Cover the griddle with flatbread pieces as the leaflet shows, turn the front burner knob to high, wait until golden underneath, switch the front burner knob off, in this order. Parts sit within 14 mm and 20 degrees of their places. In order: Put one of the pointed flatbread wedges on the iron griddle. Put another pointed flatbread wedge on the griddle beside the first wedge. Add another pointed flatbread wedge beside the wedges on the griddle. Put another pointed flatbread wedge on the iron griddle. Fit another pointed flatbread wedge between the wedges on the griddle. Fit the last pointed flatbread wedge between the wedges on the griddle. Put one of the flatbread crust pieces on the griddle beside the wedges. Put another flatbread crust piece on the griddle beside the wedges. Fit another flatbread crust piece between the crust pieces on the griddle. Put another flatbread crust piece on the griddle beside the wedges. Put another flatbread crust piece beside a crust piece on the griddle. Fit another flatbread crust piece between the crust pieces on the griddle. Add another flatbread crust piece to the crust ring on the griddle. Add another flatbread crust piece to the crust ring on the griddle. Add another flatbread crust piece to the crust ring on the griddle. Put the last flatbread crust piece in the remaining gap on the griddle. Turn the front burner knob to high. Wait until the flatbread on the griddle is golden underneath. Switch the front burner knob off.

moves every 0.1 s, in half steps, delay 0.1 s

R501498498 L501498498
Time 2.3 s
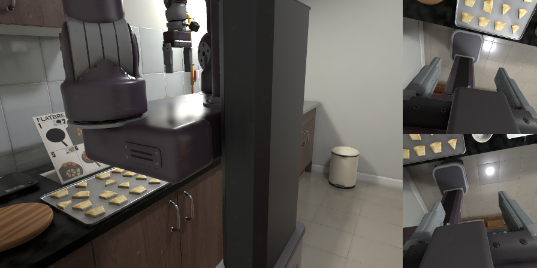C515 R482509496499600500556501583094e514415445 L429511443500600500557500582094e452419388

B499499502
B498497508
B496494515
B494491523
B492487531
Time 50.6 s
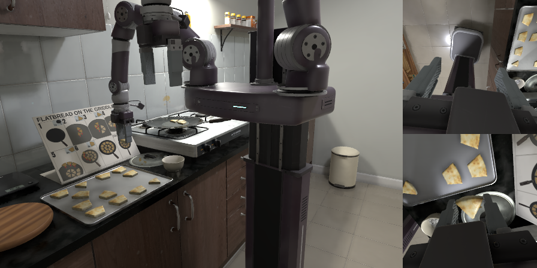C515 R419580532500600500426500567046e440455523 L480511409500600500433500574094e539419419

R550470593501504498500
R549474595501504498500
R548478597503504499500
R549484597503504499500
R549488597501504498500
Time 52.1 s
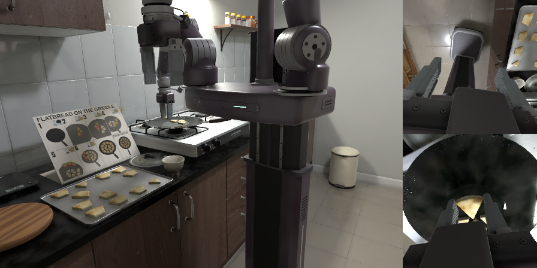C515 R454572603500600500432500574046e473462561 L480511409500600500433500574094e539419419

hold
R501498498
R501500498
R500514500
R498528499500502500500
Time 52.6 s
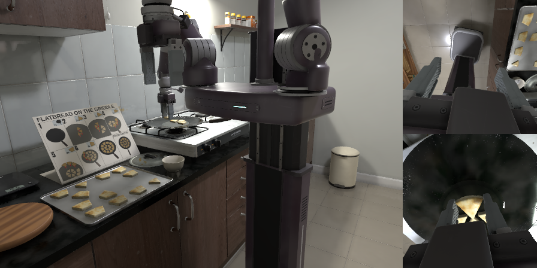C515 R454573604500600500432500574046e473463561 L480511409500600500433500574094e539419419

R499530497
R499524497500500500500
R499518497
R501512498
R501508498
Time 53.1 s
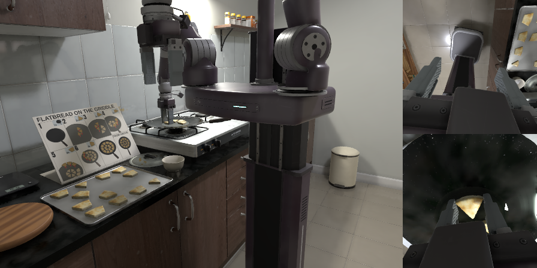C515 R454580605500600500433500574046e472469563 L480511409500600500433500574094e539419419

R501504498500500500510
R501502498500500500507
hold
hold
R501494498
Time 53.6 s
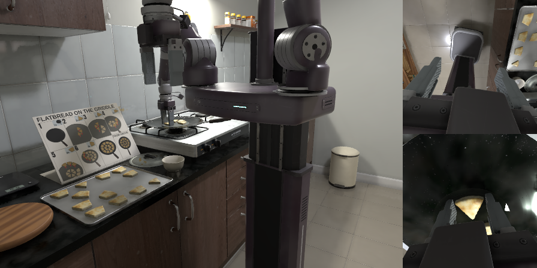C515 R454581605500600500433500574053e472470563 L480511409500600500433500574094e539419419

R501474498
R498454492500502500500
R482452470500508500500
R465460447500514500500
R453476427500518500500
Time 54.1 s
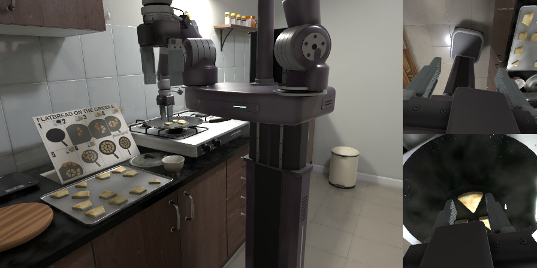C515 R452574602500600500435500576053e471463560 L480511409500600500432500574094e539419419

R446490416500520500500
R441496411500520500500
R441498411497520501500
R443500412497520501500
R444504410499518502500
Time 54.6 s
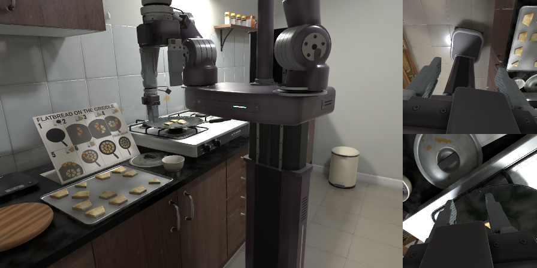C515 R438571580500600500450500586053e461455549 L480511409500600500433500574094e539419419

R442508409499518502500
R442512409497520501500
R444520415497520501500
R444528415499520502500
R446534416499520502500e443524458 Le498502499
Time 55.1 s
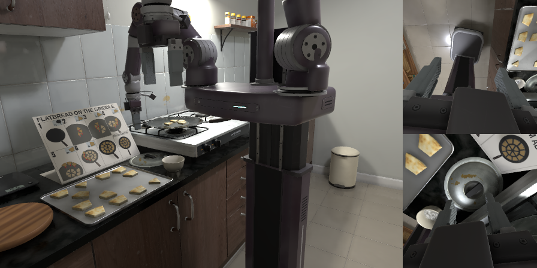C515 R423574557500600500466500594053e449455536 L480511409500600500433500574094e539419419

R446536416499520502500
R446538418499518502500
R446538418499518502500
R447538417499520502500
R447538417499520502500
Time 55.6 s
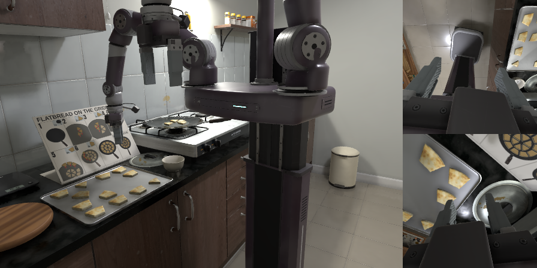C515 R408584534500600500484500599053e435463523 L480511409500600500433500574094e539420419

R446538418499520502500
R446538418499520502500
R446538418499520502500
R446538418499520502500
R451534423499518502500
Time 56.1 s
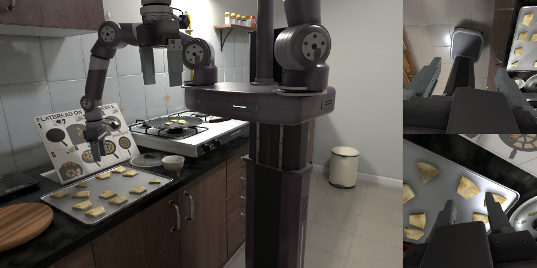C515 R393595512501600501503499600053e425475507 L480511409500600500433500574094e539419419

R456530430498516504500
R465526442498510504500
R473520458499504502500
R486510476499502502500
hold
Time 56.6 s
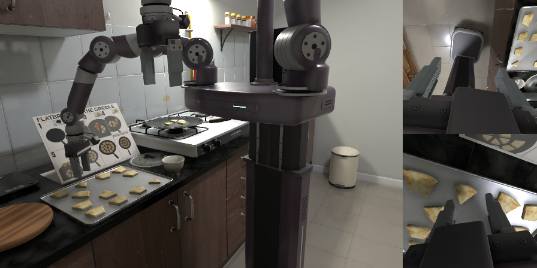C515 R382603495501600500514500599053e422488495 L480511409500600500433500574094e539419419

hold
hold
hold
R503516499
R503532499
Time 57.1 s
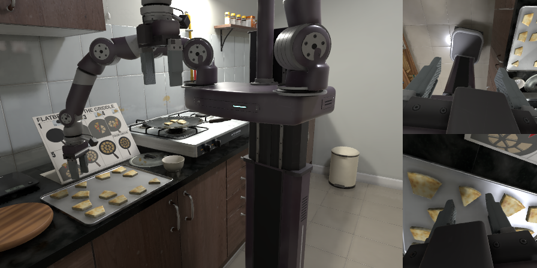C515 R382604494500600500515500599053e422488495 L480511409500600500433500574094e539419419

R504534500500498500500
R504528500
R502522501
R502516501
R504508500
